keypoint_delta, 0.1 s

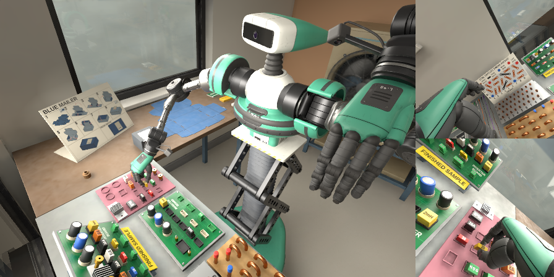R -273 740 727, 0 100 0, -73 0 -68, 0, tips 15 35 124, 16 55 126, 6 44 70, -10 40 62, -21 40 56. L 202 244 275, 0 100 0, 73 0 69, 96, tips 15 12 123, 21 -106 124, 4 -106 125, -13 -107 122, -28 -104 102. Base. Camera 783, 0 57 82, 100 0 0

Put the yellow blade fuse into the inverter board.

R529477479500501500500501500t500506499i501494498m500500499r500501498l500500500 L500500500 B500500500
